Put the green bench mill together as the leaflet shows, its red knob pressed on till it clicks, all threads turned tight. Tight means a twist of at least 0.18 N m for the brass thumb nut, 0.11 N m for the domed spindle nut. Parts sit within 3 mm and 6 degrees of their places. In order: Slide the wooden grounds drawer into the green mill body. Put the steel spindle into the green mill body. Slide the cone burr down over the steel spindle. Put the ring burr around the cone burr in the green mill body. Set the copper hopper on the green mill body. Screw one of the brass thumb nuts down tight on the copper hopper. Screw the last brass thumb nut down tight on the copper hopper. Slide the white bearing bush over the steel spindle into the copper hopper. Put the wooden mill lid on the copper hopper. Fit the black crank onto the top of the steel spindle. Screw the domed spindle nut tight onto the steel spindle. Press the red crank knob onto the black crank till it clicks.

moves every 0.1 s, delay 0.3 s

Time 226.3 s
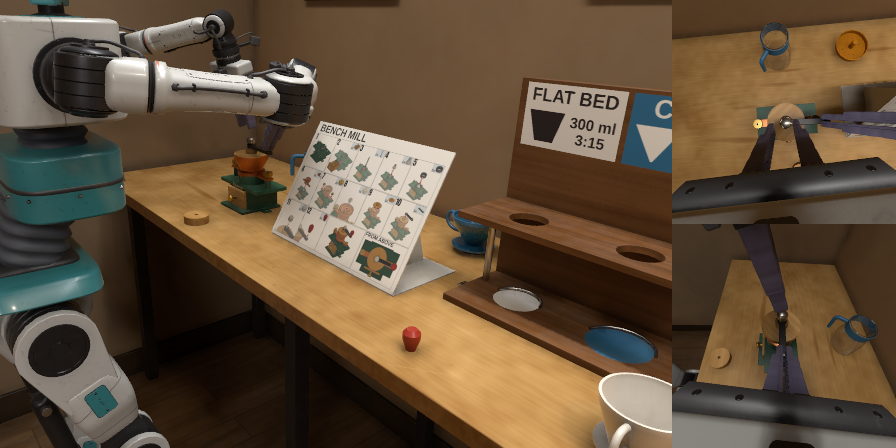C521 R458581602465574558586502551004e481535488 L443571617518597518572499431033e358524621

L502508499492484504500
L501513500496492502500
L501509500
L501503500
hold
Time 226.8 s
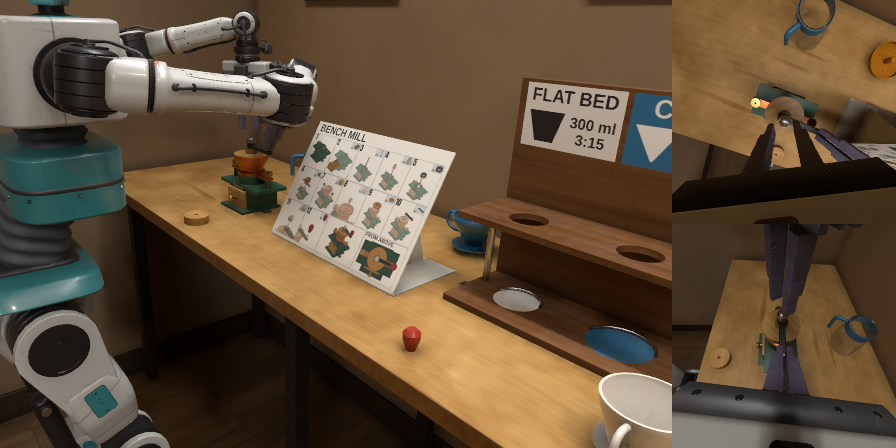C521 R458581602465574558586502551004e481535488 L444573617500600501593500464033e371523615

hold
hold
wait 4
L500507501
L500513501
L500515500
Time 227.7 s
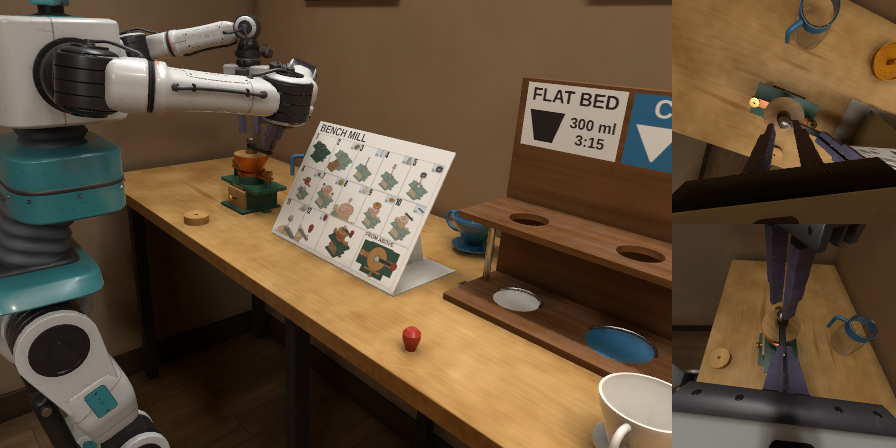C521 R458581602465574558586502551004e481535488 L445575617500600500594500466033e371524615

L500513500500500500467
L500508500
hold
hold
hold
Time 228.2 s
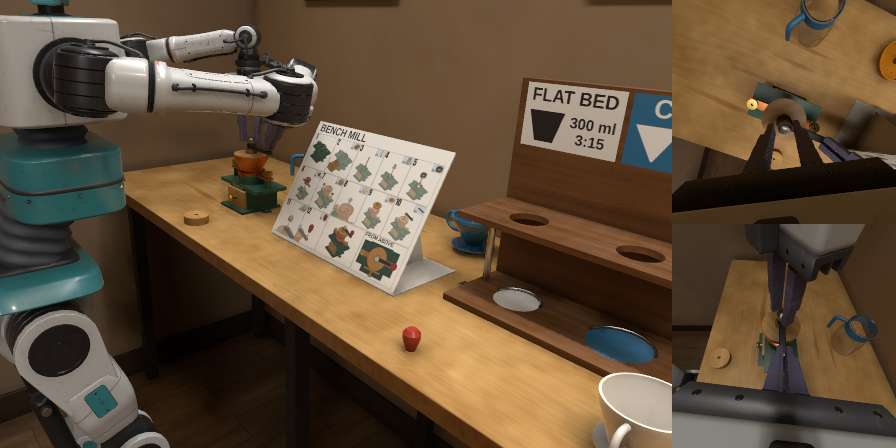C521 R458581602465574558586502551004e481535488 L445581617500600500594500466033e371527616

hold
L499500500500504500500
L500500500500523500500
L500500500500543500500
L500500500500551500500
L500500500500553500500
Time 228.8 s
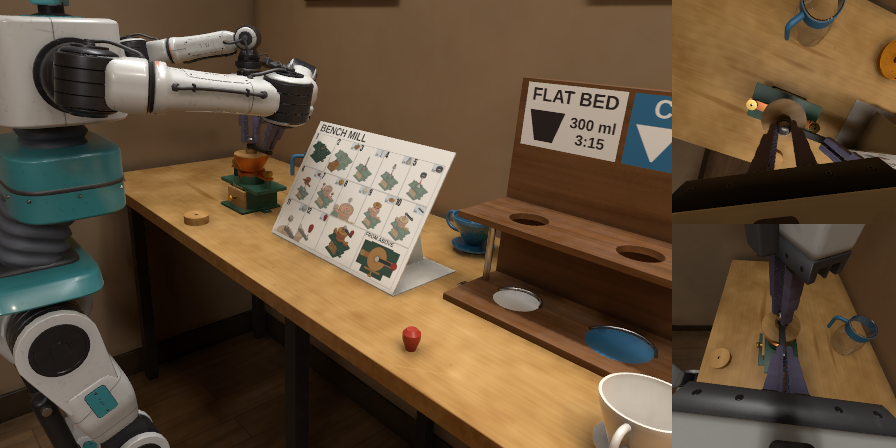C521 R458581602465574558586502551004e481535488 L445581617500600500593500463024e371527616

L500500500500554499500
L500500500500554499500
L500500500500554500500
L500500500500554500500
L500500500500554500500
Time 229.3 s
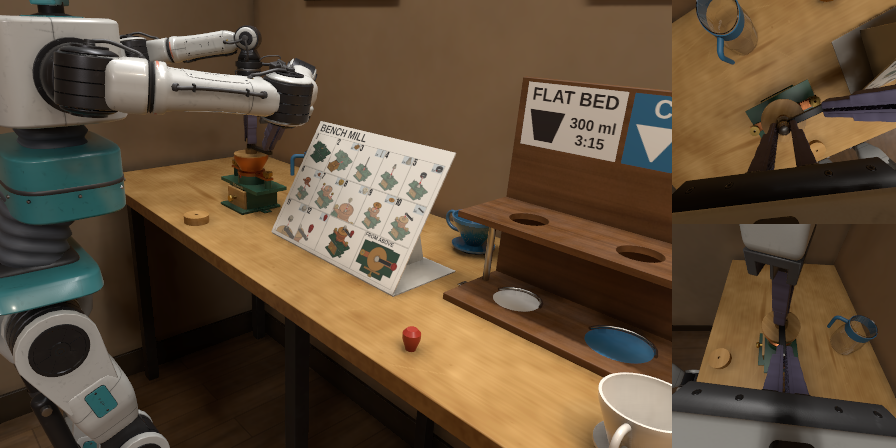C521 R458581602465574558586502551004e481535488 L445582617500600500526500404024e371527616

L500500500500553500500
L500500500499553500500
L500500500499554500500
L499500499500554500500
L499500499500554500500
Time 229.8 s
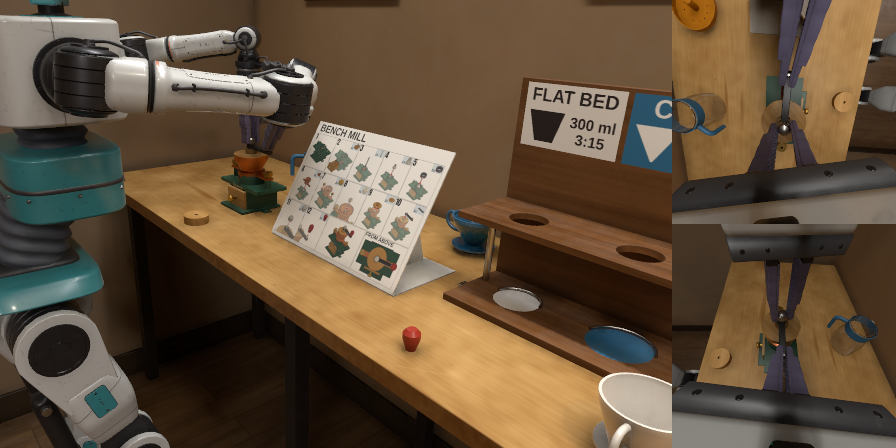C521 R458581602465574558586502551004e481535488 L445582618500600501431501427024e370526616

L499500500500554501500
L500500500500554501500
L499500500500554501500
L499500500500553500500
L499500500500553500500
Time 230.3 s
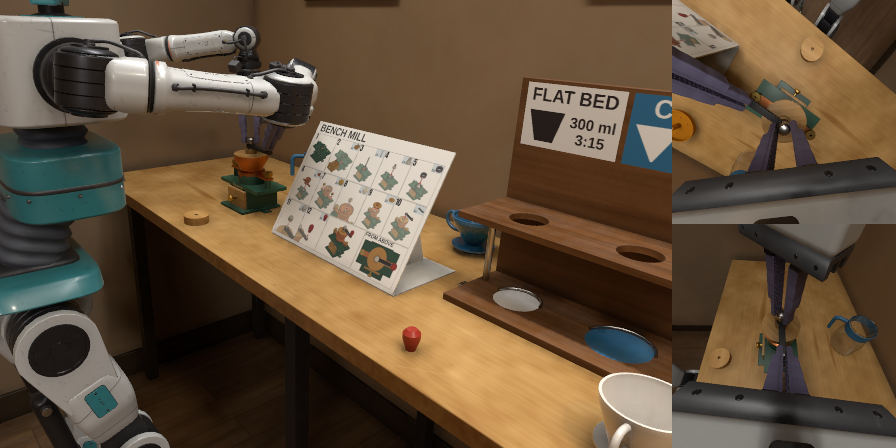C521 R458581602465574558586502551004e481535488 L445582618501600501402501522024e370525616

L499500500500550501500
L499500500500531501500
L499500500500511501500
hold
hold
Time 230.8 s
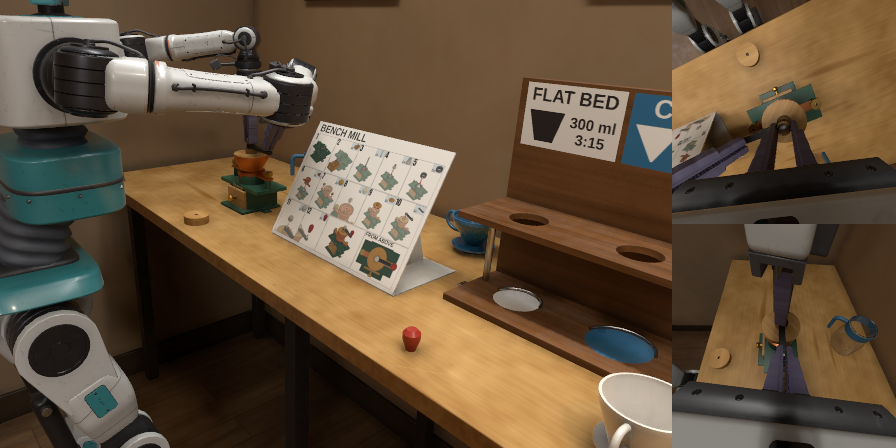C521 R458581602465574558586502551004e481535488 L445582618501600500465500594024e370525616

L499500500500499500510
L499500500500499500508
hold
hold
L501501500500496500500
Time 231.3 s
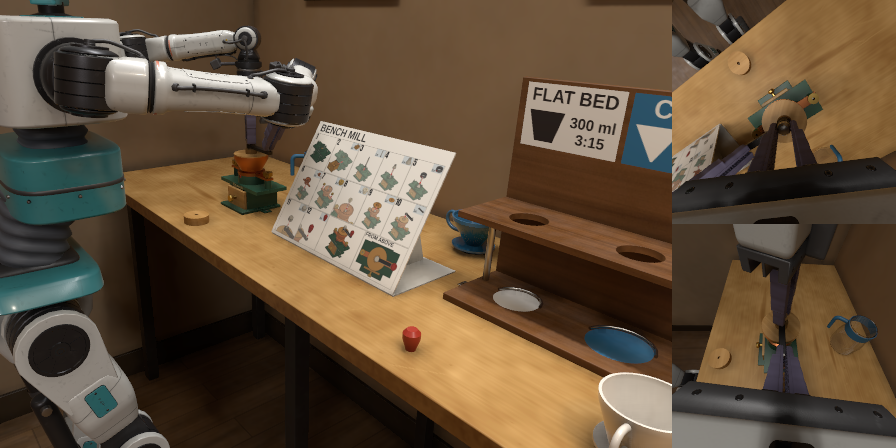C521 R458581602465574558586502551004e481535488 L445582617501600500475500597024e370525616

L500500500500476500500
L500500500500454501500
L500500500500445501500
L500500500500443500500
L500500500500443500500
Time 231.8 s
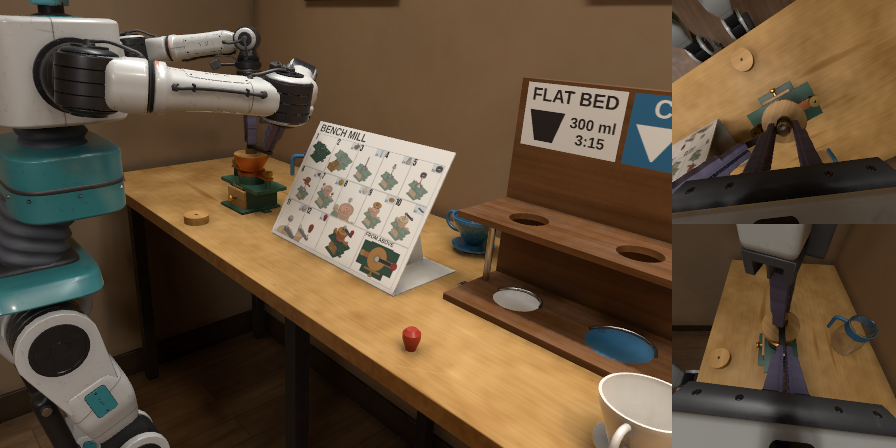C521 R458581602465574558586502551004e481535488 L445582618501600500460500592032e370525616

L500500500500443500500
L500500499500442500500
L500500500500442500500
L500500500500443500500
L500500500500443500500
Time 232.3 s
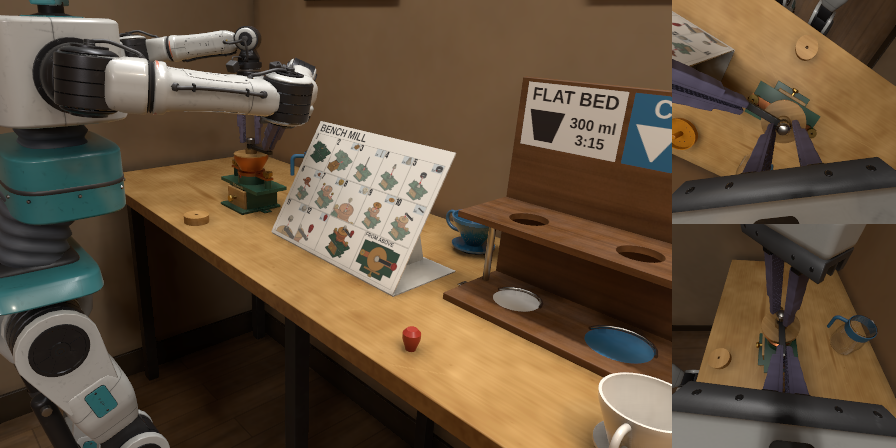C521 R458581602465574558586502551004e481535488 L445582618500600500400500508032e370526616

L500500500500443500500
L500500500500443500500
L500500500500443500500
L500500500500443500500
L500500500500442500500
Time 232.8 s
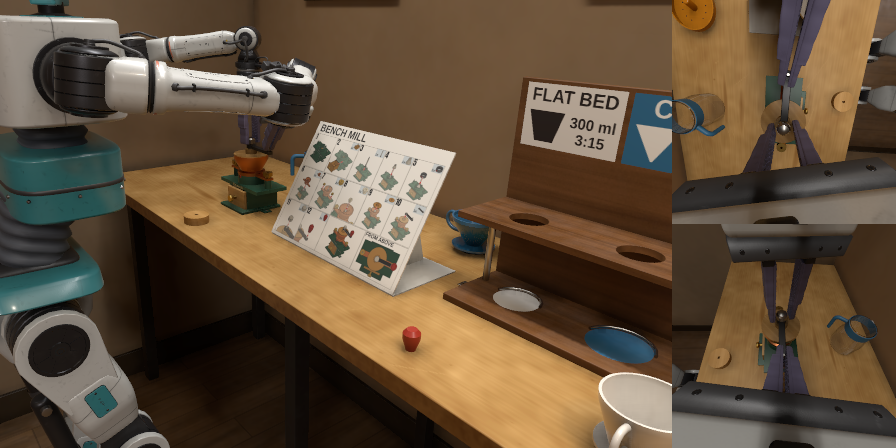C521 R458581602465574558586502551004e481535488 L445582618500600500447500415032e371526616

L500500500500442500500
L500500500500443500500
L500500500500443500500
L500500500500443500500
L500500500500443500500
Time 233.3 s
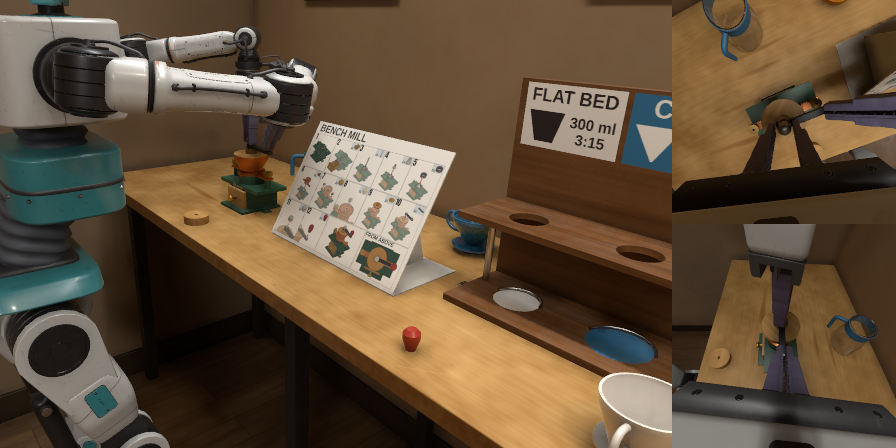C521 R458581602465574558586502551004e481535488 L445582618500600500552500414032e371527616

L500500500500443500500
L500500500500442501500
L500500500500442501500
L500500500500443500500
Re500501500 L500500500500443500500e499498501
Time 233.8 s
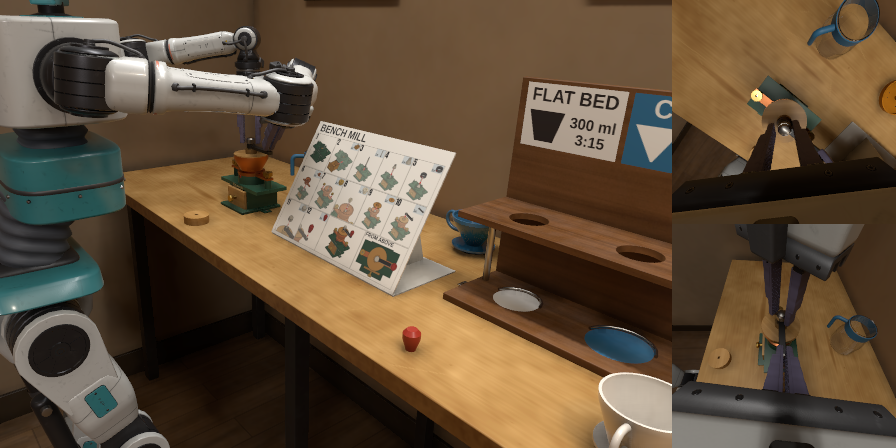C521 R458581602465574558586502551004e481535488 L445582618501600500600499506032e370528616

L500500500500447500468
L500499500500467500500
hold
L500500500500498500500
hold
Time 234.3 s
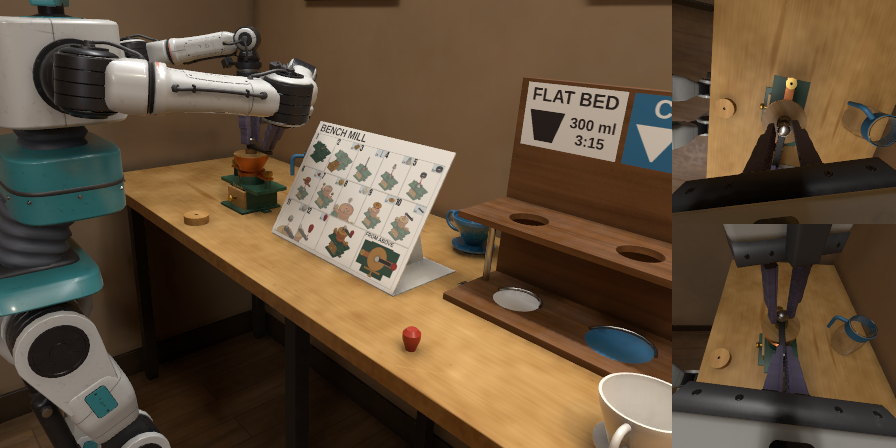C521 R458581602465574558586502551004e481535488 L445582618500600500542500591032e371528616

hold
L500500500500504500500
L500501500500525500500
L500501500500546500500
L500501500500555500500
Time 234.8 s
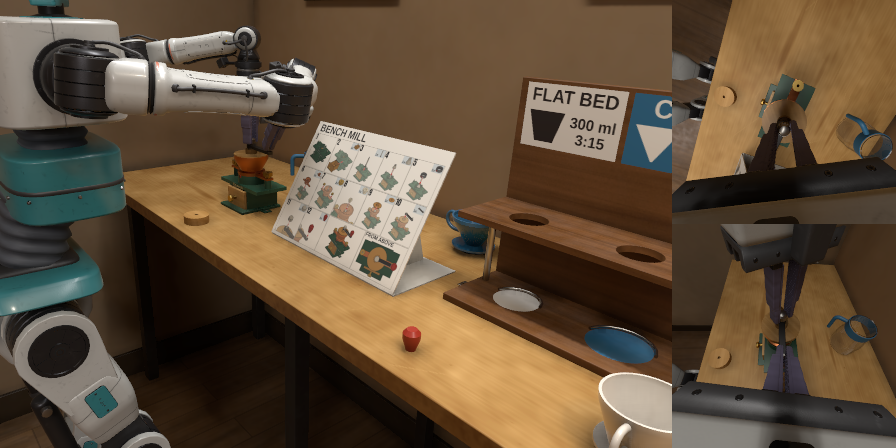C521 R458581602465574558586502551004e481535488 L445582618500600500533499595023e371528616

L500501500500557500500
L500501499500558500500
L500501499500558500500
L499501499500557500500
L499501499500557500500
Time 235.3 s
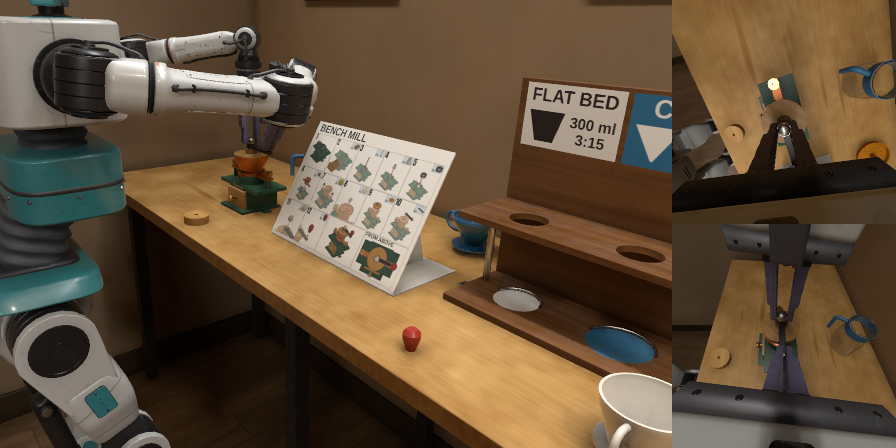C521 R458581602465574558586502551004e481535488 L445582618500600500591499542023e371527616

L499501500500557500500
L499501500500558501500
L499501500500558501500
L499501500500557500500
L499501500500557500500
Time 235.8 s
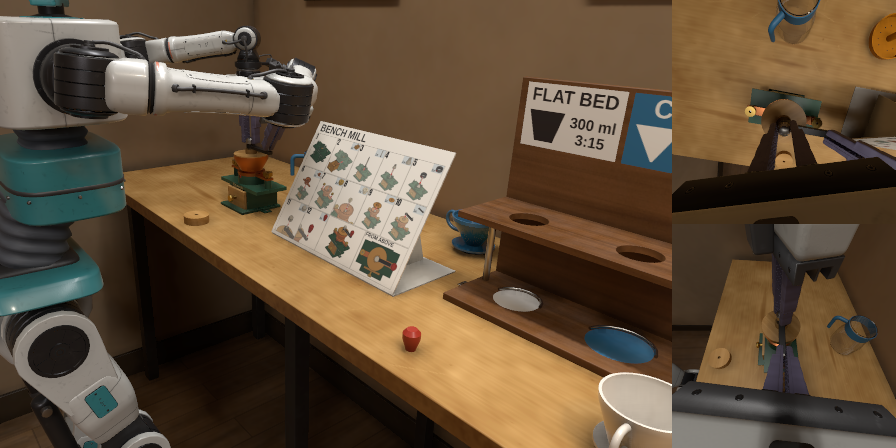C521 R458581602465574558586501551004e481535488 L445582618501600500579500439023e370527616

L499501500500557501500
L499501500500557501500
L499501500500557500500
L499501501500558500500
L499501501500558500500
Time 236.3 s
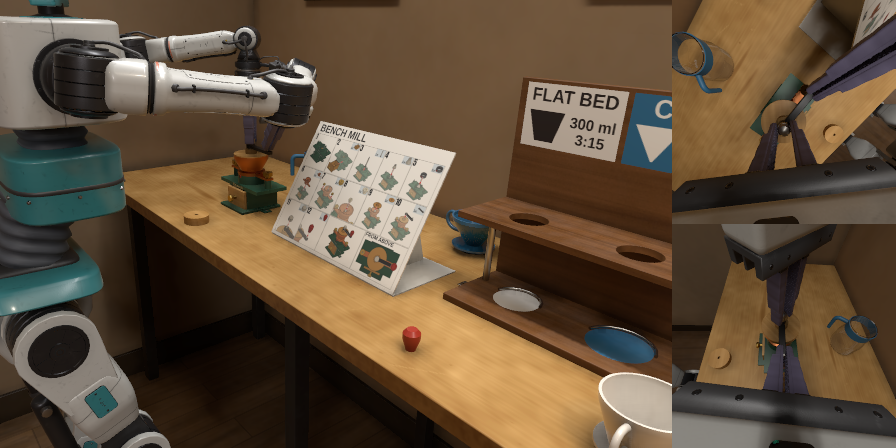C521 R458581602465574558586501551004e481535488 L445582617500600500482500402023e370526616

L499501501500557500500
L500501501500557500500
L500501501500557500500
L500501500500557500500
L500501500501557500500
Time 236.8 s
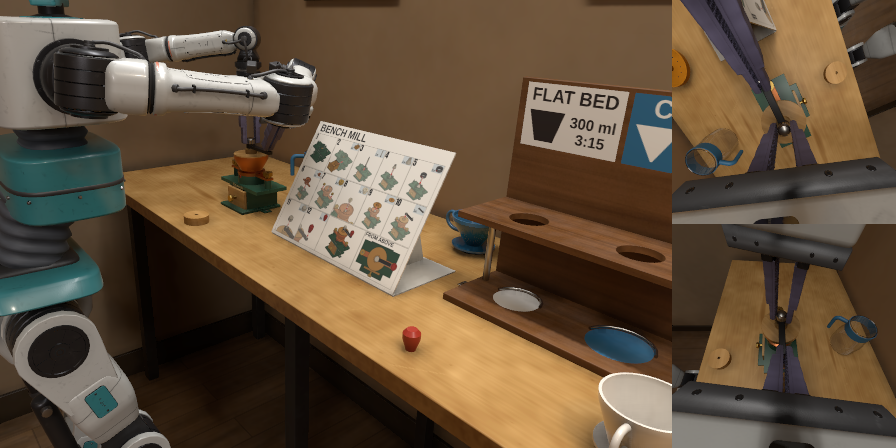C521 R458581602465574558586502551004e481535488 L445582617501600500404501471023e370526616

L500501500500558500500
L500501501500558500500
L500501501500553500500
L500501500500533500500
hold
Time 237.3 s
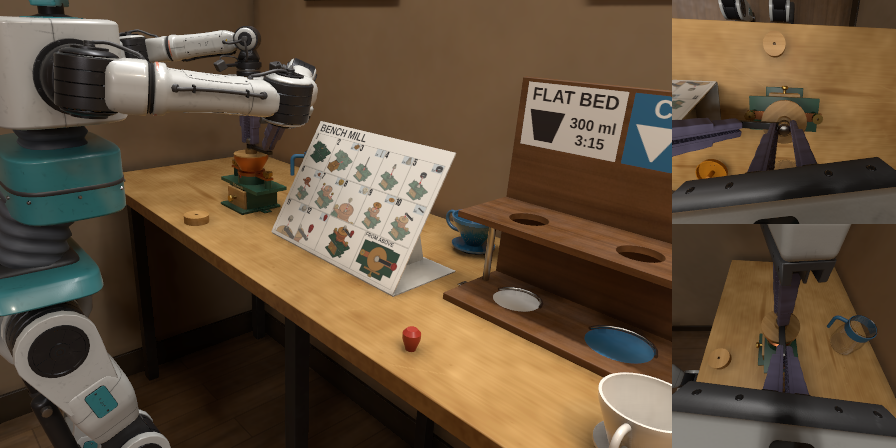C521 R458581602465574558586502550004e481535488 L445582617500600500430500572023e370525616

L500501500500502500500
hold
hold
L500501500500499500510
L500501500500499500509
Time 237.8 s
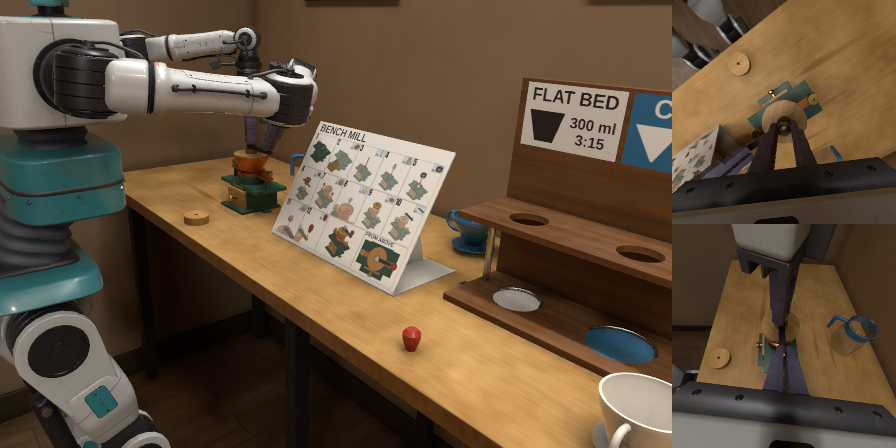C521 R458581602465574558586502551004e481535488 L445582617500600500475500597023e370525616

hold
hold
L501500500500496500500
L501499500500476500500
L500499500500454500500
L500500500500444500500
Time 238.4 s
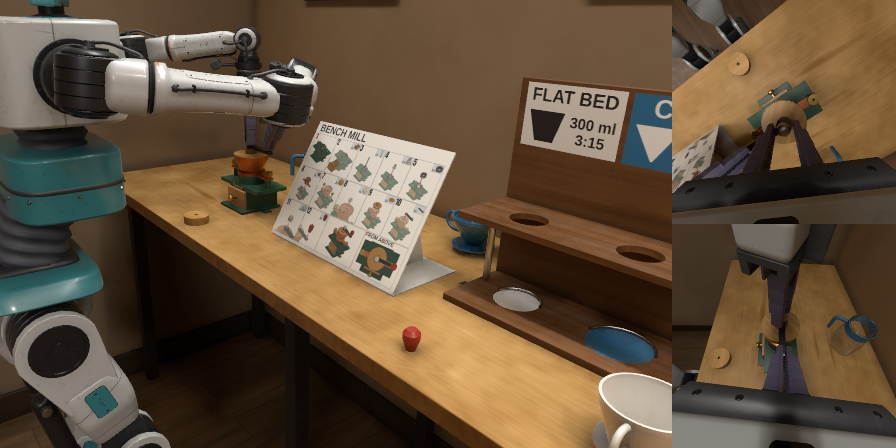C521 R458581602465574558586502551004e481535488 L445582617500600500475500597033e370525616

L500500500500443500500
L500500500500443500500
L500500500500442500500
L500500499500442500500
L500500499500443500500
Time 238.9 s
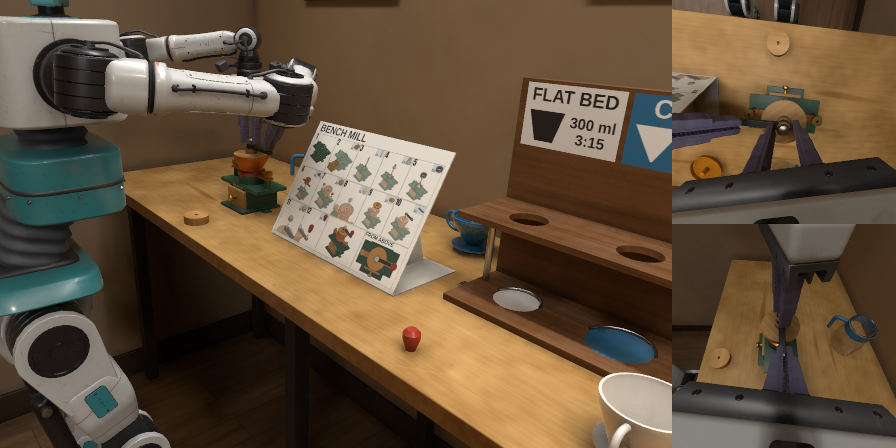C521 R458581602465574558586502551004e481535488 L445582618500600500413500550032e370525616

L500500500500443500500
L500500500500443500500
L500500500500443500500
L500500500500443500500
L500500500500443500500
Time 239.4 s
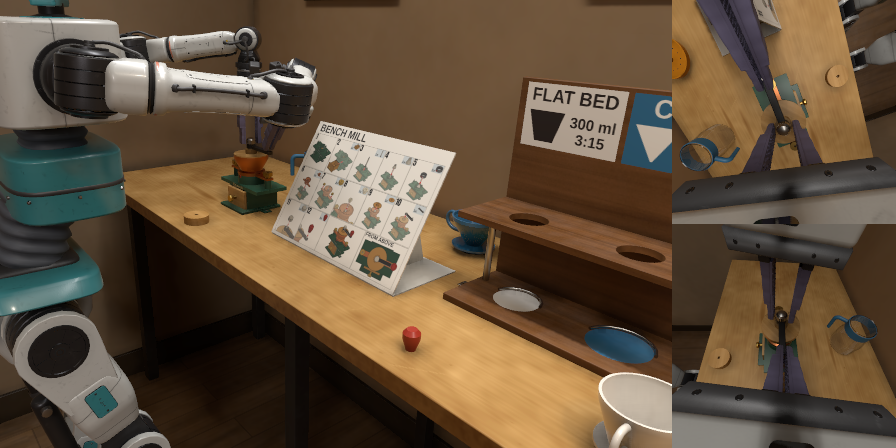C521 R458581602465574558586502551004e481535488 L445582617500600500416500445032e371526616

L500500500500442500500
L500500500500442500500
L500500500500443500500
L500500500500443500500
L500500500500443500500
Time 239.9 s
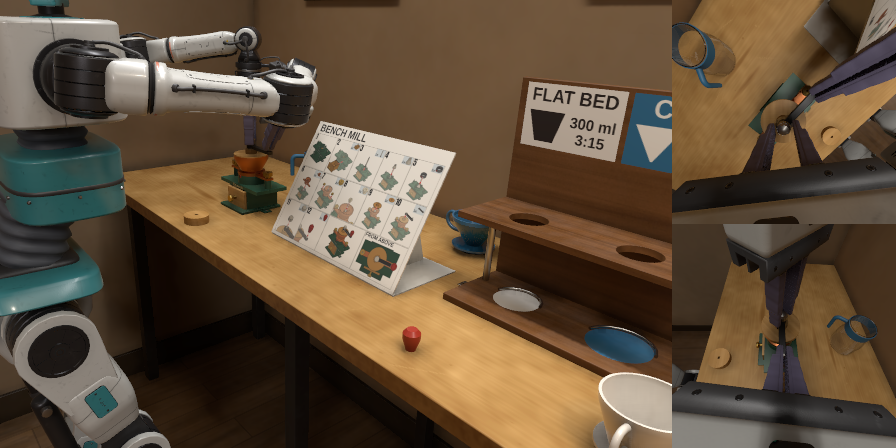C521 R458581602465574558586502551004e481535488 L445582617500600500510500401032e371527616

L500500500500443500500
L500500500500443500500
L500500500500442501500
L500500500500442501500
L500500500500443500500
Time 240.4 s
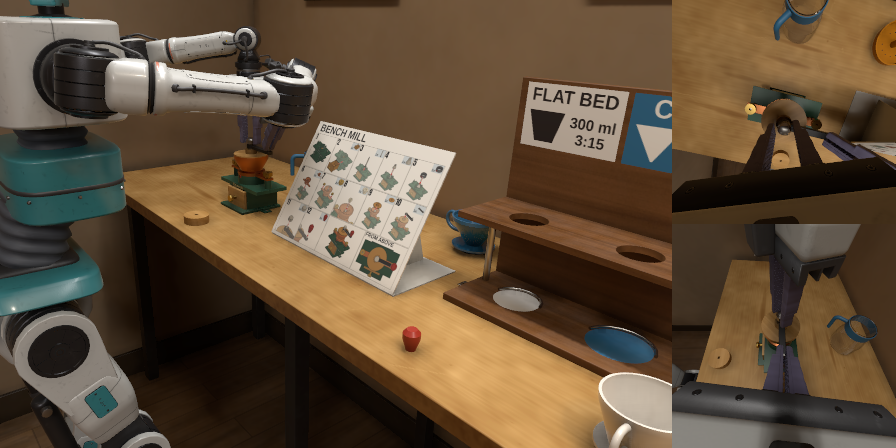C521 R458581602465574558586502551004e481535488 L445582617500600500593499463032e370527616

L500500500500443500500
L500500500500443500500
L500500500500447500467
L500500500500467500500
L500500500500488501500
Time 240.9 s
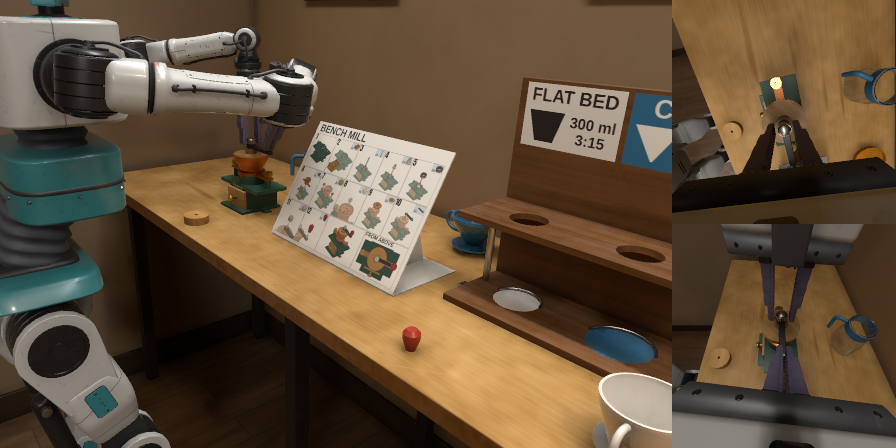C521 R458581602465574558586502551004e481535488 L445582618501600500575500566032e371528616

hold
hold
hold
L500500500500505500500
L500500500500525500500
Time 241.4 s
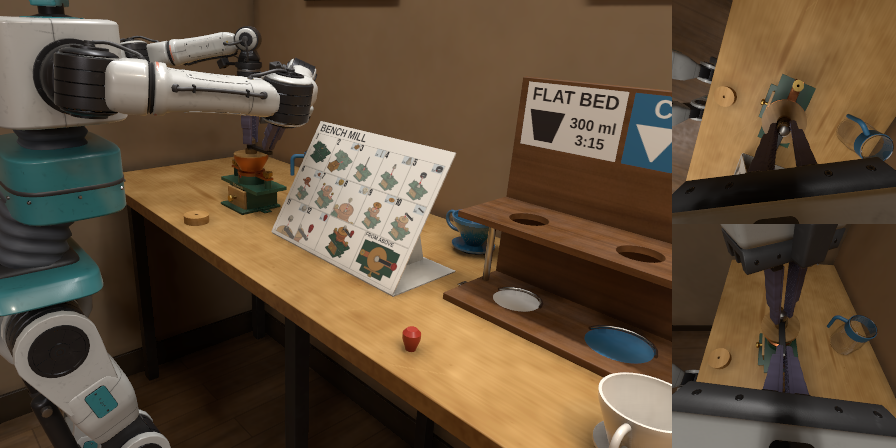C521 R458581602465574558586502551004e481535488 L445582618500600500532500595023e371529615

L500500500500546500500
L500500500500555500500
L500500500500557500500
L499500500500557500500
L499500499499557500500
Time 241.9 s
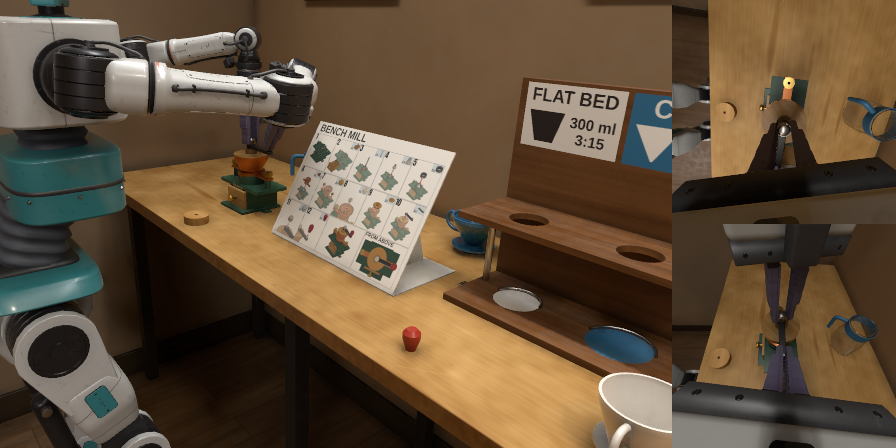C521 R458581602465574558586502551004e481535488 L445582618500600500565500576023e371528615

L499500499500557500500
L499500499500558500500
L499501500500558500500
L499501500500557500500
L499501500500557500500
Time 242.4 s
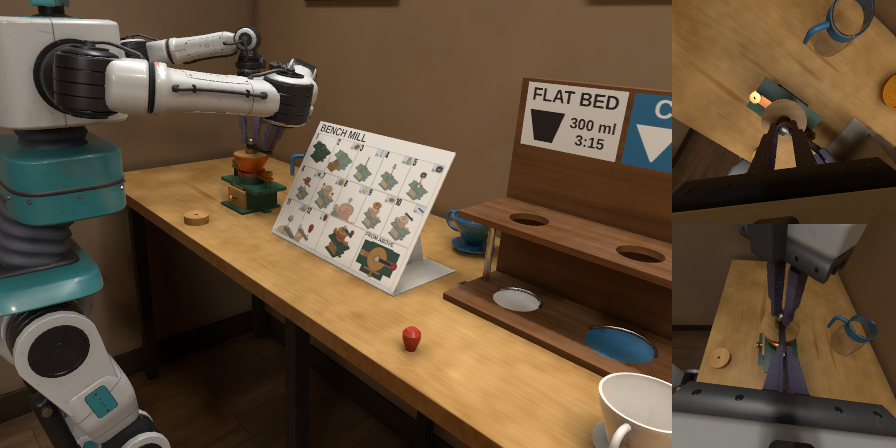C521 R458581602465574558586501551004e481535488 L445582618500600500598500479023e371528616

L499501500500557501500
L499501500500557501500
L499501500500558500500
L499501500500558500500
L499501500500557500500
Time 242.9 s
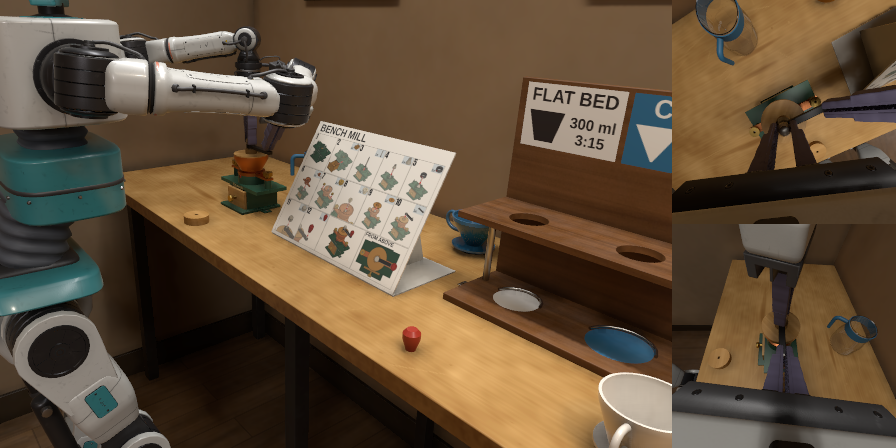C521 R458581602465574558586501551004e481535488 L445582617500600500526500403023e370527616

L499501500500557501500
L499501501500557501500
L499501501500557500500
L499501501500557500500
L500501501500557500500
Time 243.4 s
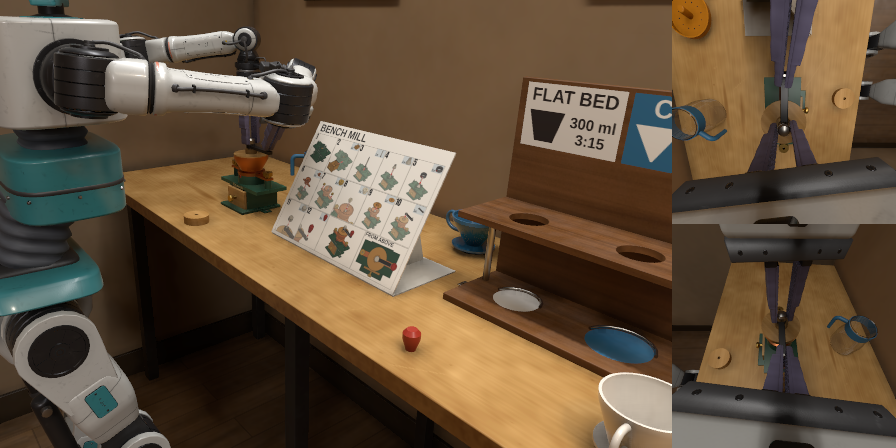C521 R458581602465574558586502551004e481535488 L445582617501600501426501433023e370526616

L500501501500558501500
L500501500500558500500
L500501500500557500500
L500501501500557500500
L500501500500553500500
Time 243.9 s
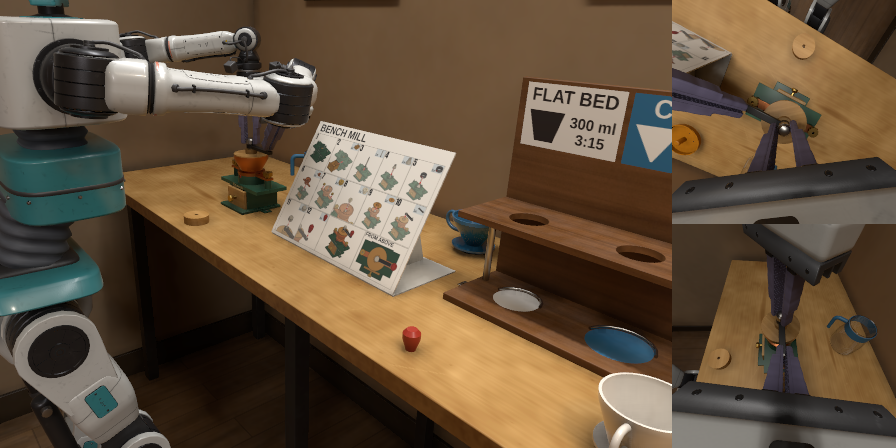C521 R458581602465574558586502550004e481535488 L445582617500600500407500536023e370526616

L500501500500533500500
L500501500500512500500
hold
hold
L500501500500499500510
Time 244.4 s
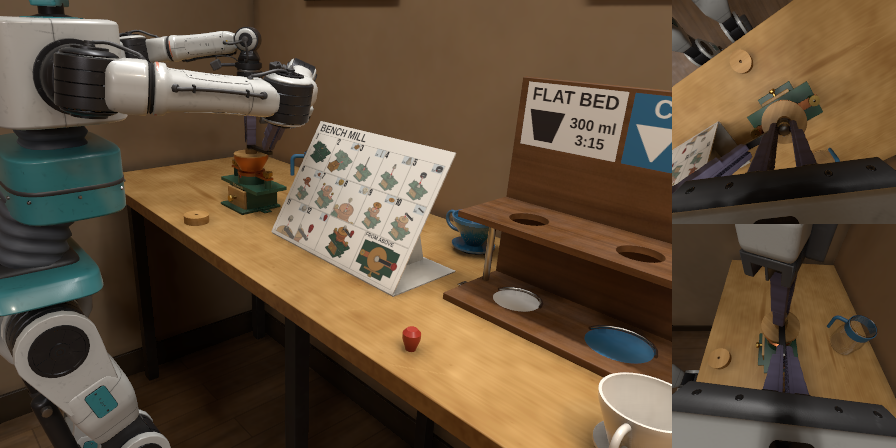C521 R458581602465574558586502551004e481535488 L445582617500600500473500596023e370525616

L500501500500499500509
hold
hold
hold
hold
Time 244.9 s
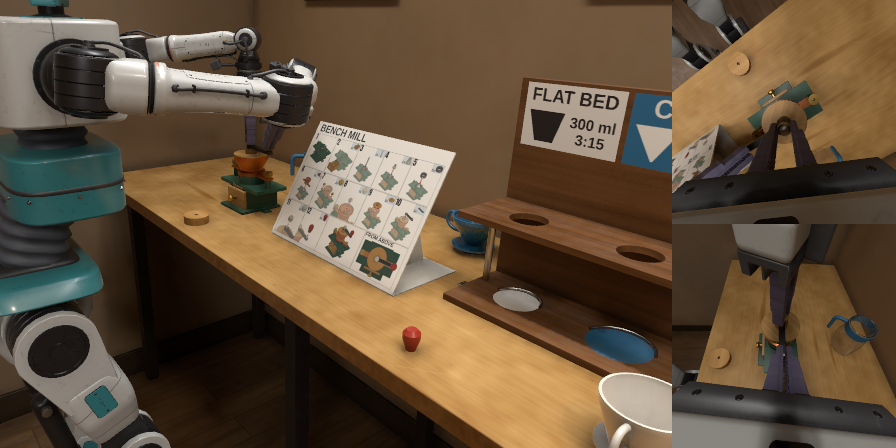C521 R458581602465574558586502551004e481535488 L445582617500600500475500597023e370525616

L500499500500496499500
L500499500500476500500
L500500500500454500500
L501500500500445500500
L500500500500443500500
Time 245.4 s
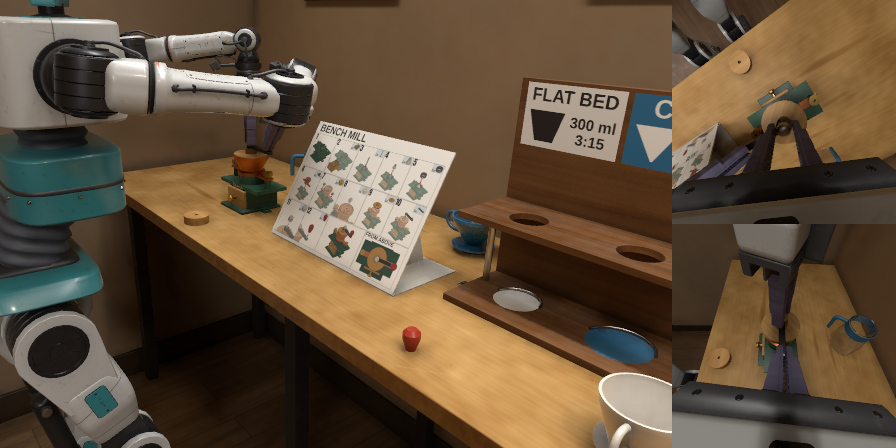C521 R458581602465574558586502551004e481535488 L445582618500600500467500595032e370525616

L500500499500443500500
L500500500500443500500
L500500500499442500500
L500500500499442500500
L500500500500443500500
